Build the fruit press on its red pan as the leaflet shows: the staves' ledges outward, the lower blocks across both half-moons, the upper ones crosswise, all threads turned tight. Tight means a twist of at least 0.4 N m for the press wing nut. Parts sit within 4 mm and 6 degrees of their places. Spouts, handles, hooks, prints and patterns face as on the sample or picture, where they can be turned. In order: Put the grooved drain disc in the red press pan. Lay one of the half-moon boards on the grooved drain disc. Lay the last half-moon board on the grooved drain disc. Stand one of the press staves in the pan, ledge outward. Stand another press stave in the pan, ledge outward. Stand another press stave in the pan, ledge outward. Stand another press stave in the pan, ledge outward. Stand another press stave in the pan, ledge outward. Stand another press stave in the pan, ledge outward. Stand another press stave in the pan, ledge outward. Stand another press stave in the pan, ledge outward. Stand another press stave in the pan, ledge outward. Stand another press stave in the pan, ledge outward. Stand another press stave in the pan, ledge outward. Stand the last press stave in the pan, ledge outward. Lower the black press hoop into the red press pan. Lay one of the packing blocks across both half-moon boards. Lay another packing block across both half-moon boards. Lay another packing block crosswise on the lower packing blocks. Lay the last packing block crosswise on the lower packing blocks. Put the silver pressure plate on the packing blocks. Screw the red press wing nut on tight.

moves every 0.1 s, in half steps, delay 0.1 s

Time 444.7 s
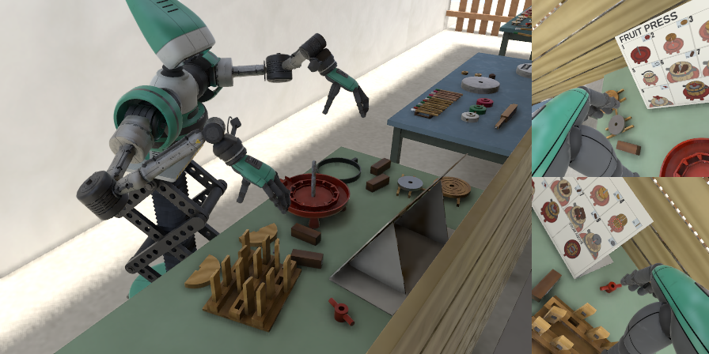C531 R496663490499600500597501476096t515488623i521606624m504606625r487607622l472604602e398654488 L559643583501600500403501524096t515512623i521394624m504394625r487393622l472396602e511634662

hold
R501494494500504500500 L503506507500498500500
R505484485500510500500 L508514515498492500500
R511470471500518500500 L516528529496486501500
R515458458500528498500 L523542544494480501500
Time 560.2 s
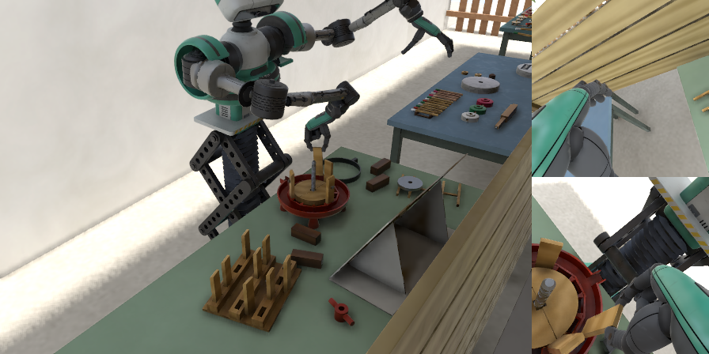C531 R540688604507600497405507531014t515526624i516566625m506545562r490542556l478542551e500619549 L642625661500600500405500531096t515532611i521375611m504375613r488374608l470378588e575620728

R493510481499502496500
R494510485
R497510491
R498510498
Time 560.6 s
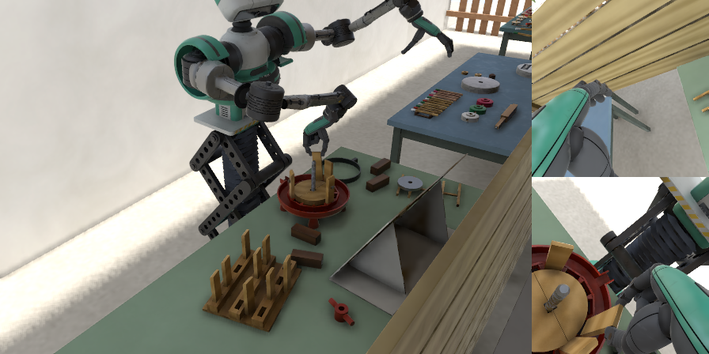C531 R539690601509600497406510532014t515526624i516566625m506545562r490542556l478542551e498619547 L642625661500600500405500531096t515532611i521375611m504375613r488374608l470378588e575620728

R498506500
R496502501
R493500503
R493500503
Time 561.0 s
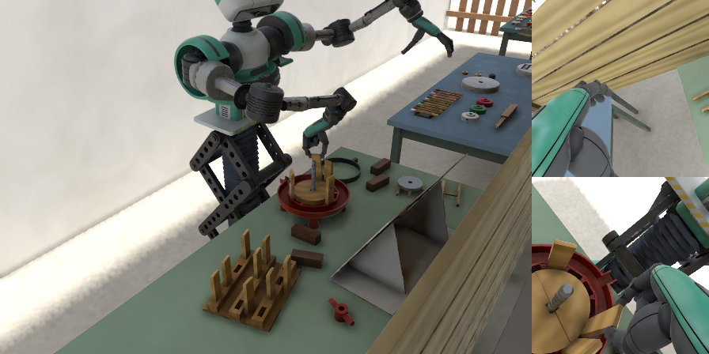C531 R539691600509600497406510532014t515526624i516566625m506545562r490542556l478542551e498620547 L642625661500600500405500531096t515532611i521375611m504375613r488374608l470378588e575620728

R498504502
R502506500500500502500
R508506501501500504500
R512504504503500507500
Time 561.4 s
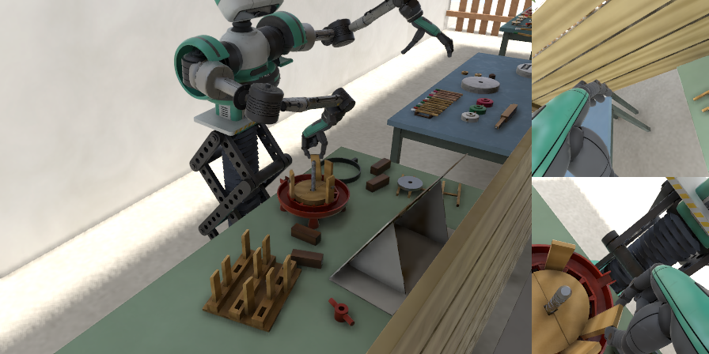C531 R539692601508600496406509532014t515526624i516566625m506545562r490542556l478542551e499621548 L642625661500600500405500531096t515532611i521375611m504375613r488374608l470378588e575620728

R512502504503500507500
R510504502501500506500
R506506499
R500510498
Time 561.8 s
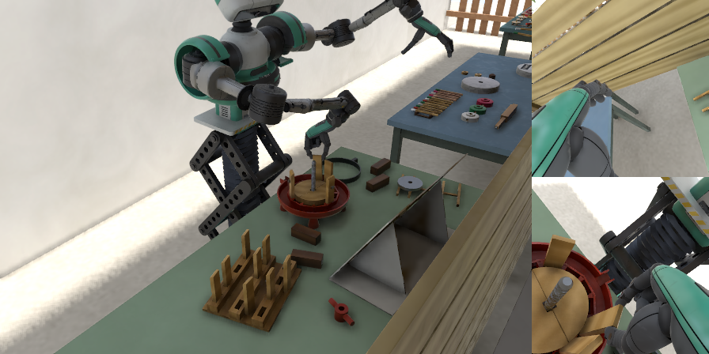C531 R541693601504600498405505532014t515526624i516566625m506545562r490542556l478542551e500622550 L642625661500600500405500531096t515532611i521375611m504375613r488374608l470378588e575620728

R497510495
R497510493
hold
R501502496
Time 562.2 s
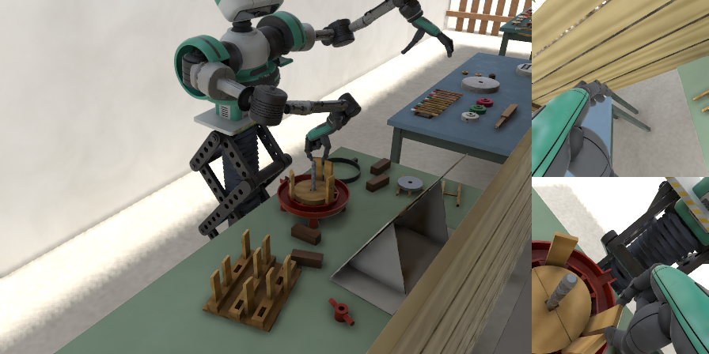C531 R540695600504600498405504532014t515526624i516566625m506545562r490542556l478542551e500624550 L642625661500600500405500531096t515532611i521375611m504375613r488374608l470378588e575620728

R500500498t502522493i502481494r500501500
hold
hold
R498500502t501511498i502490498e502496500
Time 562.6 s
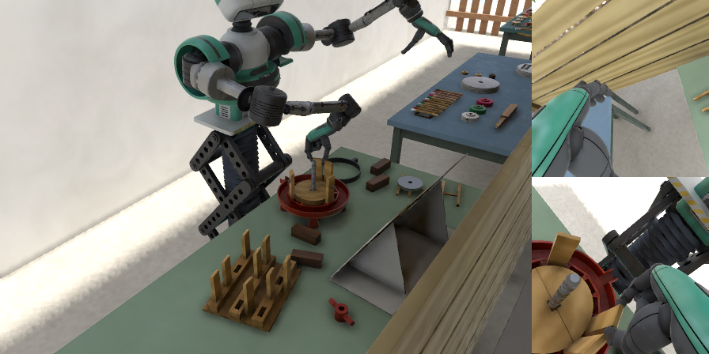C531 R541695600504600498405504532014t515527624i515566625m506545562r490543556l478542551e500624550 L642625661500600500405500531096t515532611i521375611m504375613r488374608l470378588e575620728

Rt500499500i500499500r500499500e500494498
Rt500498500i501500500
R498500500t500498500i500501500
Rt500499500i500502500
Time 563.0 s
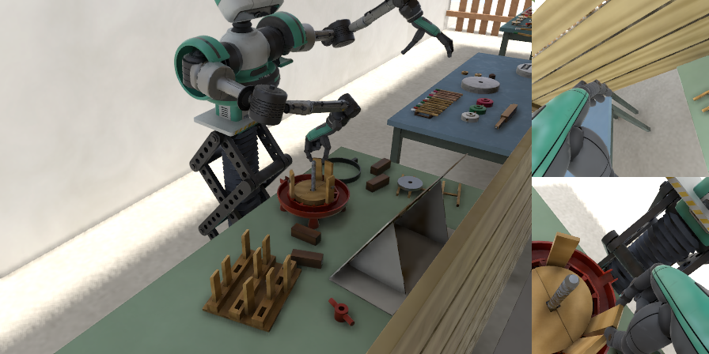C531 R540695600504600498405504532017t515524624i515567625m506545562r490542556l478542551e500623550 L642625661500600500405500531096t515532611i521375611m504375613r488374608l470378588e575621728

Rt500498500i500503500
Rt500497500
hold
hold
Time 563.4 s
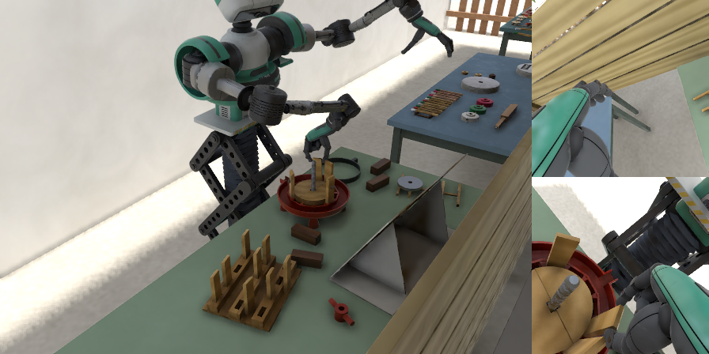C531 R540695600504600498405504532021t515522624i515570625m506545562r490542556l478542551e500623550 L642625661500600500405500531096t515532611i521375611m504375613r488374608l470378588e576621728

R500500500
R500500502
R503496509
R506488515
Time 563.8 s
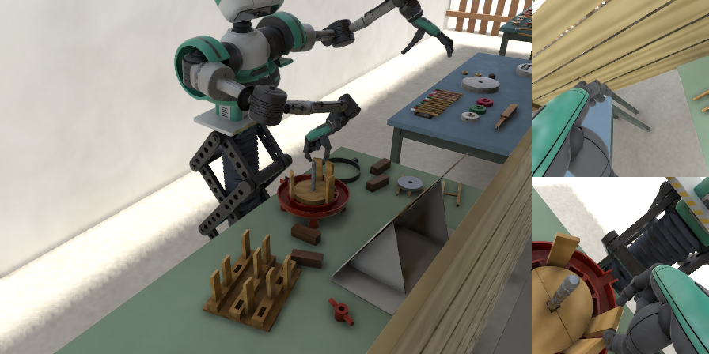C531 R540695600504600498405504532022t515521624i515570625m506545562r490542556l478542551e501623550 L642625661500600500405500531096t515532611i521375611m504375613r488374608l470378588e576621728

R506470515
R504454511502500500500i500501500m500500501l500500501
R501446504m500499505r500499502l500499503
R500446500i500502500m500498507r500499506l501497504e499470496
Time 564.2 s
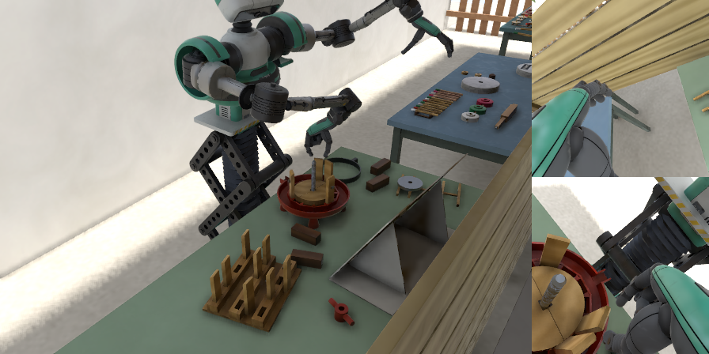C531 R541690603504600498405504532022t515521624i515571625m506545563r490542556l478542551e501621551 L642625661500600500405500531096t515532611i521375611m504375613r488374608l470378588e576621728

R498458500m500498508r500499505l500499504
R498470500m500500506l500499502
R498486500m500501504r500500502l500500502
Rm500500502r500500502
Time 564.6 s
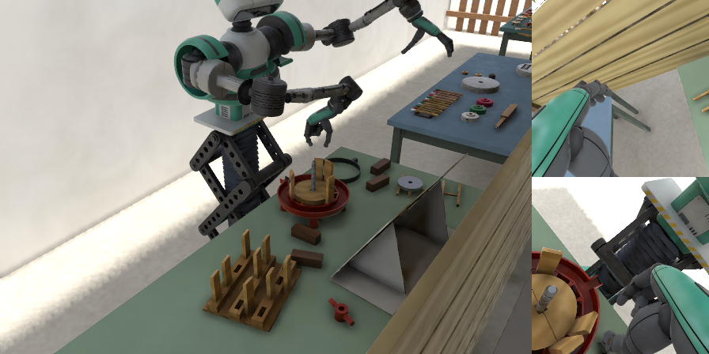C531 R541681603504600499405504532022t515521624i515573625m506543572r490541562l478539555e501616550 L642625661500600500405500531096t515532611i521375611m504375613r488374608l470378588e575620728

Rm500500502r500500502l501500502
Rr500500502
Rr500500502l501500501
Rt500497501i500504501m500500503l500500501
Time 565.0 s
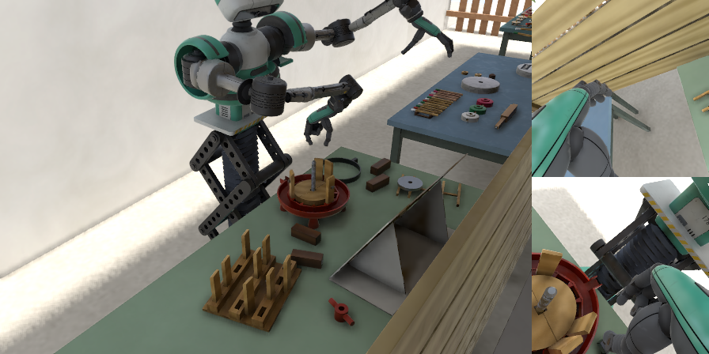C531 R541680603504600499405504532022t515520624i515573625m506543574r490541564l479539557e501616550 L642625661500600500405500531096t515532611i521375611m504375613r488374608l470378588e575620728

Rt500488502i501514502m499502518
Rt500477501i504524501m498522541l500500501
Rt501473498i507526498m497547546r500499501
Rt501479497i506518497m501554530l501500501
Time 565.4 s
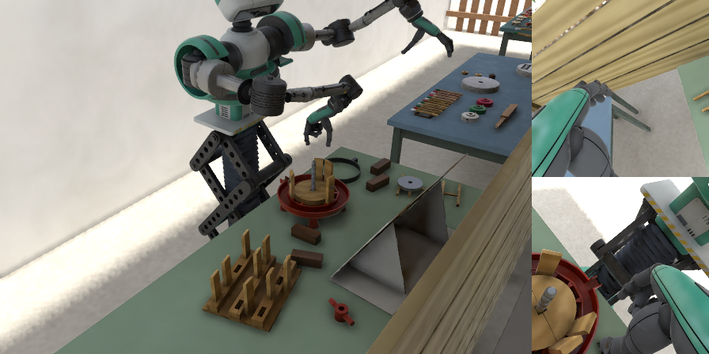C531 R541681603504600499405504532043t514508626i516588628m505546595r490541565l478539558e501616550 L642625661500600500405500531096t515532611i521375611m504375613r488374608l470378588e575620728

Ri505509497m502542510
Rm502522500
hold
Rt500502500i500495501m500498499
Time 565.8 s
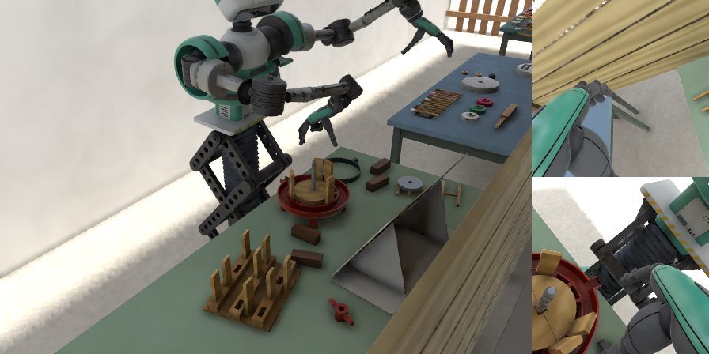C531 R541681603504600499405504532096t515488623i524605624m506604625r490540566l479539559e501616550 L642625661500600500405500531096t515532611i521375611m504375613r488374608l470378588e575620728

R495496491500506500500t500507501i500488501m500490500
R489494480500514500500t500512501i500484501m500487500
R480490462500526500500t500516501i500487500m500487500
R470486448500538500500t499514500i500487500m500488500
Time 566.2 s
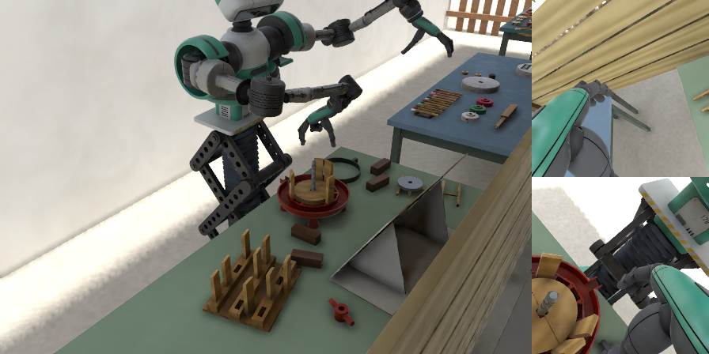C531 R540680600504600498408504538080t516497624i524591625m506594625r490540566l479539559e497616545 L643625661500600500405500532096t515532611i521375611m504375613r488374608l470378588e575620728

R462486433500546500500t499513500i500487500m500488500e421490438
R457490426502552502500t500514500i500487500m500488500e409488439
R454494422502556502500t500513500i500488500m500488500e398492443
R454500422502556502500t500510500i500495500m500489500e394500452
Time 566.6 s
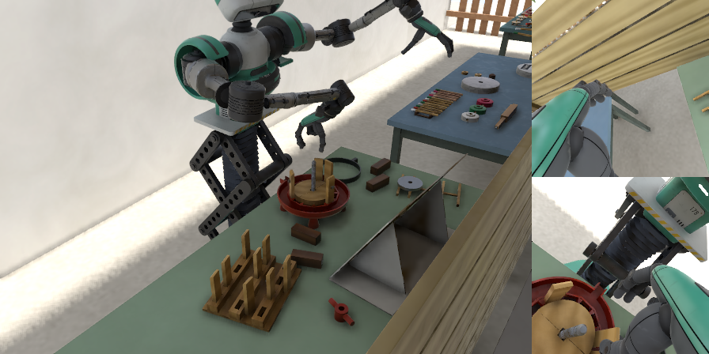C531 R533678588503600498423504563052t515512624i524577625m506581625r490540566l479539559e484615536 L642625661500600500405500531096t515532611i521375611m504375613r488374608l470378588e575620728

R454504420500554500500t500508500i500496500m500496500e391500462
R454510420500554500500t500502500i500498500m500496500e391504472
R452514419502556500500t500503500e390504480
R452514419502556500500t500503499i500498500m500497500e394500489
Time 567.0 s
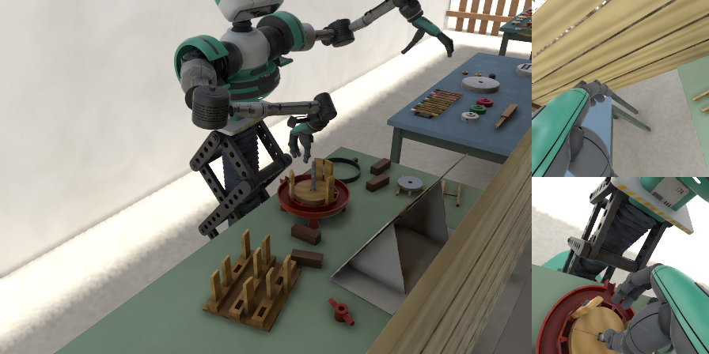C531 R523678572501600497453503588033t515523624i524570625m506572625r490540566l479539559e461615527 L642625661500600500405500532096t515532611i521375611m504375613r488374608l470378588e575620728

R453514417502554500500t500501500i500499500m500499500
R452514419500554500500t501505499i500497499m500498499
R452516419500556502500t500499500i500501500m501500500
R452514421502556500500
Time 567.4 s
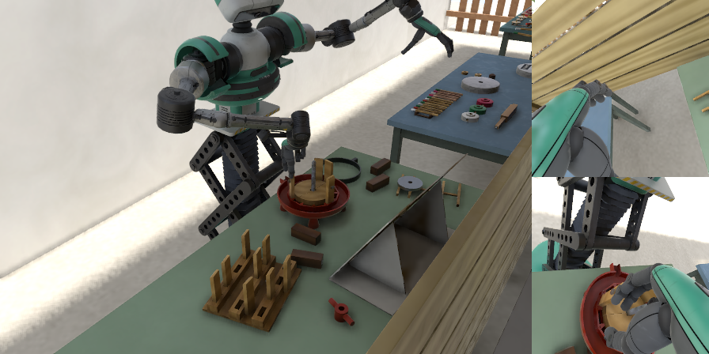C531 R512682553500600498497502600026t515526624i524568625m506568625r490540566l479539559e434615527 L642625661500600500405500532096t515532611i521375611m504375613r488374608l470378588e576621728

R452514419502554500500i500502501m500501501
R452516419500554500500
R452514421500554500500
R452514421500556498500
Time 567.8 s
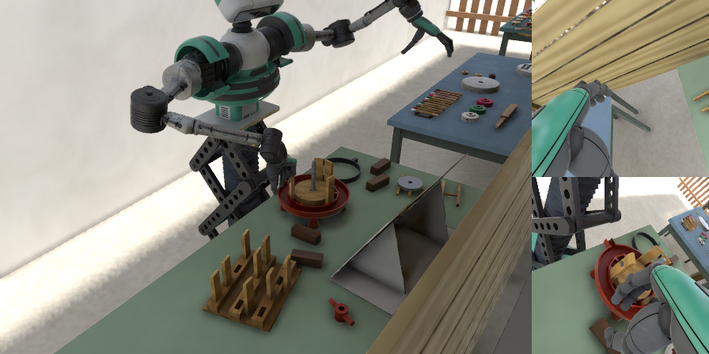C531 R502685537500600499536501593030t515524624i524570626m506569625r490540566l479539559e418616532 L642625661500600500405500532096t515532611i521375611m504375613r488374608l470378588e576621728

R452514421500556498500
R452516421500554500500
R452516421502554500500
R452514421502556498500
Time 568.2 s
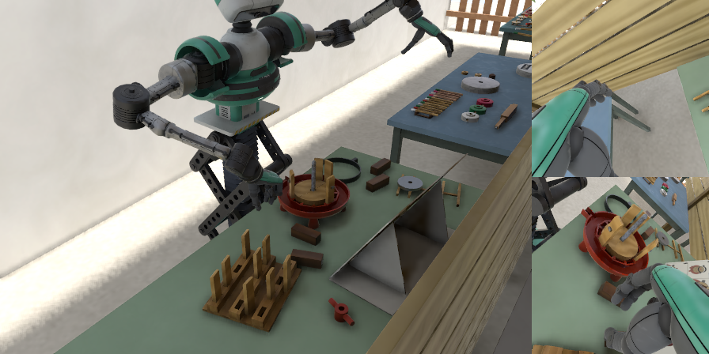C531 R492688520500600500569500572030t515524624i524570626m506569625r490540566l479539559e408615538 L642625661500600500405500531096t515532611i521375611m504375613r488374608l470378588e576621728

R452514423500556498500
R452514423500554500500
R452516423500554500500
R452514421500556498500
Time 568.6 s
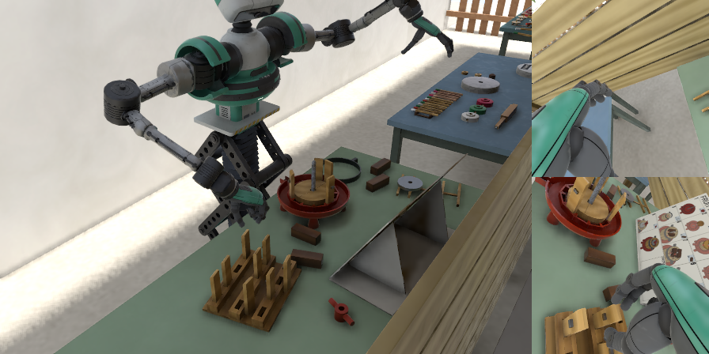C531 R482692504501600501592499539030t515524624i524570626m506569625r490540566l479539559e402614542 L642625661500600500405500531096t515532611i521375611m504375613r488374608l470378588e576621728

R452514423498556498500
R452516423498556500500
R454516424500554500500
R455514426500554498500
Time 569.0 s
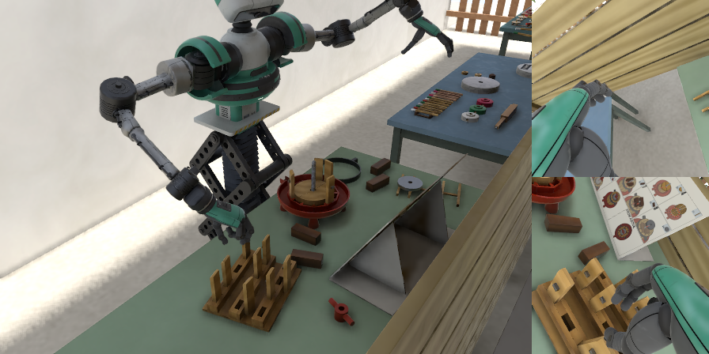C531 R472695488502600500600498500030t515524624i524570626m506569625r490540566l479539559e399613544 L642625661500600500405500531096t515532611i521375611m504375613r488374608l470378588e576621728

R460512433498550498500e495506503 Le500500498
R465510442498542500500
R475506455498532500500
R482508471500522500500
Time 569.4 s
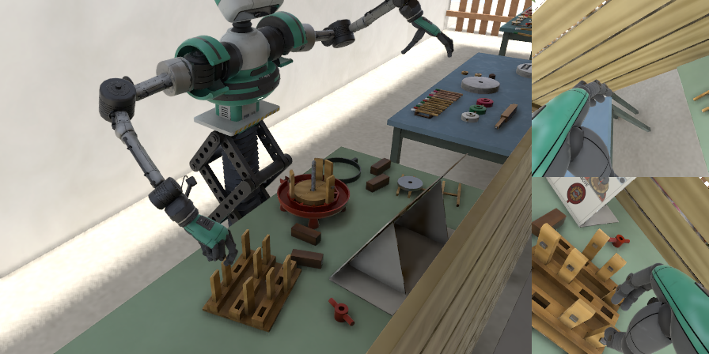C531 R465697476503600500595497470030t515524624i524570626m506569625r490540566l479539559e399614544 L642625661500600500405500531096t515532611i521375611m504375613r488374608l470378588e576621728

R492504487
R497500495
hold
hold
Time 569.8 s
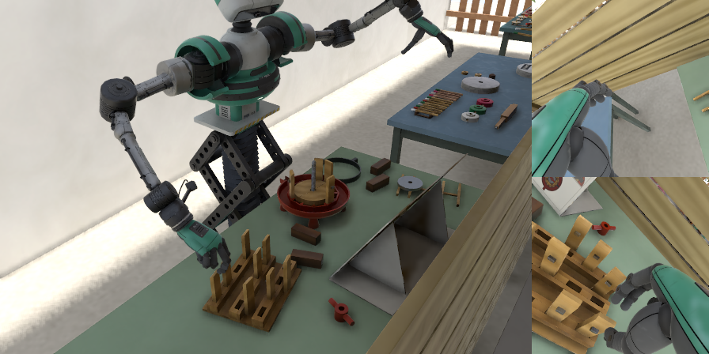C531 R463698472503600500592497461030t515524624i524570626m506569625r490540566l479539559e400614543 L642625661500600500405500531096t515532611i521375611m504375613r488374608l470378588e576621728

hold
hold
R500512500
R500524502500500502500
R502534500
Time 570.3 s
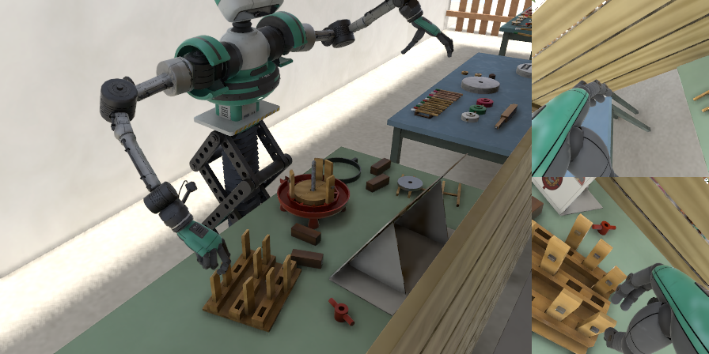C531 R463700472503600500592497461030t515524624i524570626m506569625r490540566l479539559e400614543 L642625661500600500405500531096t515532611i521375611m504375613r488374608l470378588e576621728

R502536500
R500534500
R500526500
R498514500
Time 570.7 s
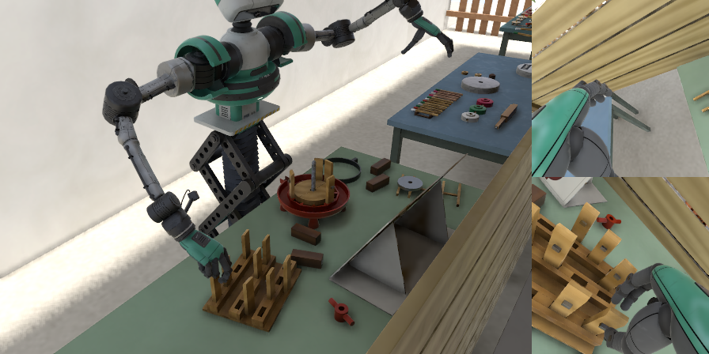C531 R463707472502600499592498461030t515524624i524570626m506569625r490540566l479539559e403616541 L642625661500600500405500531096t515532611i521375611m504375613r488374608l470378588e576621728

hold
hold
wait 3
R502500502
hold
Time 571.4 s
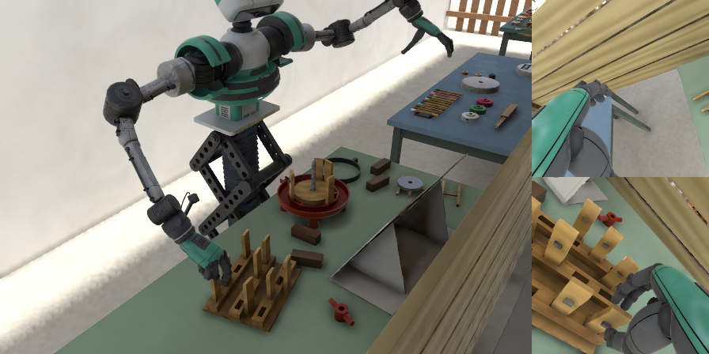C531 R463708472502600499592498461030t515524624i524570626m506569625r490540566l479539559e403616541 L642625661500600500405500531096t515532611i521375611m504375613r488374608l470378588e576621728

hold
R500498500
hold
Rt500502501i500496500m500497500
Rt500504501i500494500m500495500
Rt500504500i500494500m500495500
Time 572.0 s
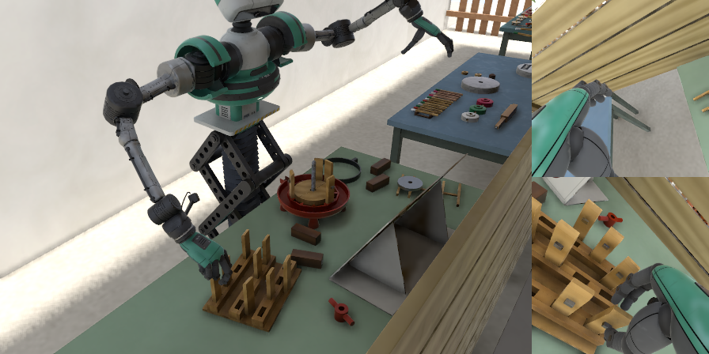C531 R463708472502600499592498461029t515524624i524569626m506569625r490540566l479539559e403616541 L642625661500600500405500531096t515532611i521375611m504375613r488374608l470378588e576621728

Rt500506500i500494500m500495500
Rt500505500i500494500m500495500
Rt500505500i500494500m500495500
Rt500505500i500494500m500494500
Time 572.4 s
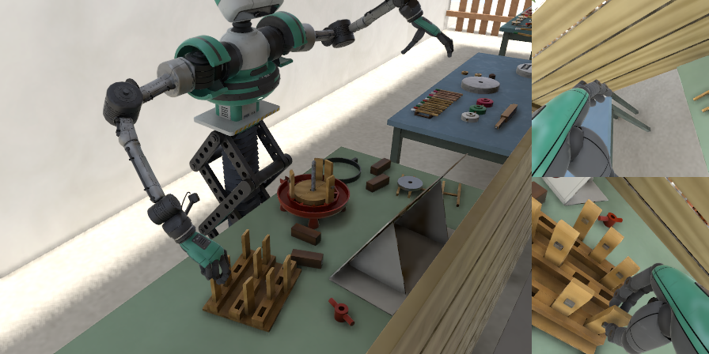C531 R463708472502600499592498461014t515531625i524560626m506561626r490540566l479539559e403616541 L642625661500600500405500531096t515532611i521375611m504375613r488374608l470378588e576621728

Rt500505500i500494500m500494500
Rt500503500i500495500m500494500
R500500500t500506498i499496498m500498498
Rt501516494i498492496m500494496r500501498l500500499
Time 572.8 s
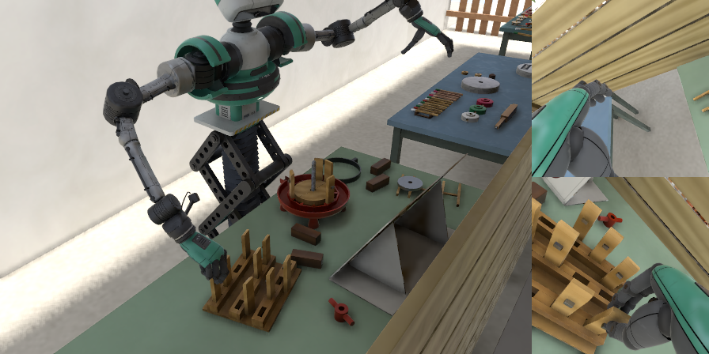C531 R463708472502600499592498461008t515533625i524556627m506556626r490540566l479539559e403616541 L642625661500600500405500531096t515532611i521375611m504375613r488374608l470378588e576621728

Rt503526490i497489495m499491495r500500497l500500497
R500498500t503527489i497487495m499489494r500500497
R500484500m499488494r500500497l501500497
R500468500i497486494r500500497
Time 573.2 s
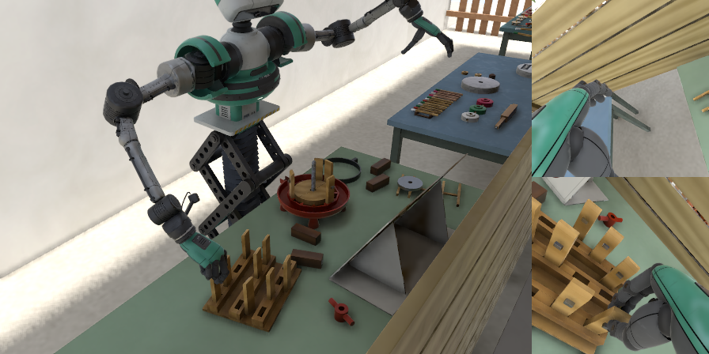C531 R463708472502600499592498461005t515535624i524556626m506556625r490540563l479539557e403616541 L642625661500600500405500531096t515532611i521375611m504375613r488374608l470378588e576621728

R500450500r500500497l501501498
R500440502r500500497l500500498
R500432502
R501426504500498500500t504525489r500501497l500500498
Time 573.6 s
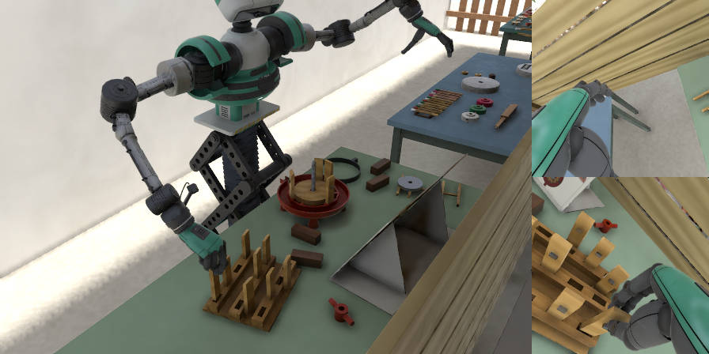C531 R463697472502600499592498461005t514535624i524555626m506556625r490540560l479540554e399614544 L642625661500600500405500531096t515532611i521375611m504375613r488374608l470378588e576621728

R509416510500494500500
R516410517500488498500
R527414531500476500500r499501499l500501499
R537426545500466500500e493504505
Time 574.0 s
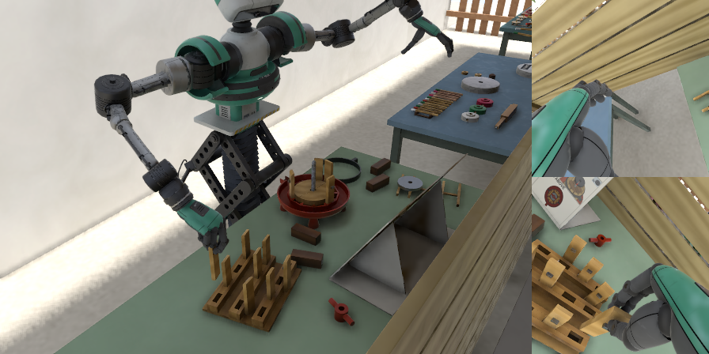C531 R465680474503600499594497466005t514535624i524555626m506556625r490541557l479540552e395612548 L642625661500600500405500531096t515532611i521375611m504375613r488374608l470378588e576621728

R552456557500454500500
R558482564498448500500t504525490r500501499l500501499
R567500574498444500500
R572500581498444500500
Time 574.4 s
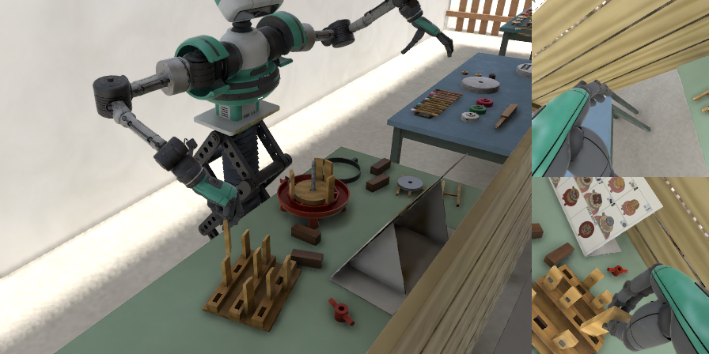C531 R476672487503600498600497499005t515535624i524555626m506556625r490542556l478541551e397613546 L642625661500600500405500531096t515532611i521375611m504375613r488374608l470378588e576621728

R575500585498446500500
R575500585498446500500
R572500583498446500500
R568500578500446500500
